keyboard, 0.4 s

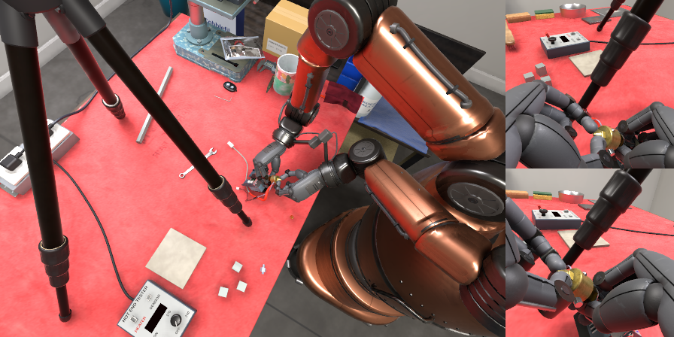R 81 647 243, 8 71 -70, -95 -16 -27, 0, tips 13 41 101, 19 36 103, 4 31 98, -8 37 47. L 103 608 239, -60 69 42, 54 -4 84, 1, tips 14 -28 91, 16 -45 92, 6 -38 54, -8 -36 48. Camera 1466, 6 91 41, 100 -6 0

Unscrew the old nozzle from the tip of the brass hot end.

R> thumb 1 -1 0 middle 0 -1 -1 L> d1 w2 i26 q29 l18 x1 thumb 0 -1 -1 middle 0 0 -1 ring 0 0 -1
